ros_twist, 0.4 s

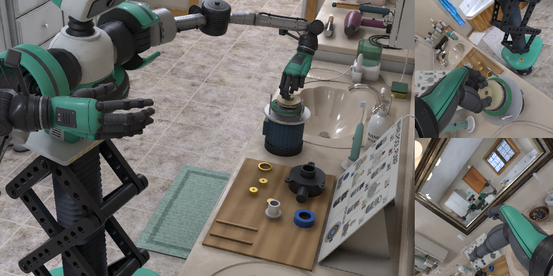R 426 -334 585, 31 95 -4, 95 -31 6, 96, tips 15 -12 123, 21 106 124, 4 106 125, -13 107 122, -28 104 102. L 401 573 210, 0 1 -100, 6 100 1, 28, tips 17 -28 123, 24 -71 125, 6 -71 125, -10 -40 63, -22 -40 55. Base. Camera 1015 -1106 1077, -41 75 -51, 87 50 4

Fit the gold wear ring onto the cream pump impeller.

right_twist: {linear: {x: 0.000, y: 0.000, z: 0.000}, angular: {x: 0.00, y: 0.00, z: 0.00}}
right_gripper: {position: 0.096}
right_thumb: {thumb_x: 0.000, thumb_y: 0.000, thumb_z: 0.000}
right_index: {index_x: 0.000, index_y: 0.000, index_z: 0.000}
right_middle: {middle_x: 0.000, middle_y: 0.000, middle_z: 0.000}
right_ring: {ring_x: 0.000, ring_y: 0.000, ring_z: 0.000}
right_little: {little_x: 0.000, little_y: 0.000, little_z: 0.000}
left_twist: {linear: {x: 0.000, y: -0.001, z: 0.001}, angular: {x: 0.00, y: 0.00, z: 0.00}}
left_gripper: {position: 0.044}
left_thumb: {thumb_x: 0.001, thumb_y: 0.001, thumb_z: 0.000}
left_index: {index_x: 0.000, index_y: 0.000, index_z: 0.000}
left_middle: {middle_x: 0.000, middle_y: 0.000, middle_z: 0.000}
left_ring: {ring_x: 0.000, ring_y: 0.000, ring_z: 0.000}
left_little: {little_x: 0.001, little_y: 0.000, little_z: 0.008}
cmd_vel: {linear: {x: 0.000, y: 0.000}, angular: {z: 0.000}}
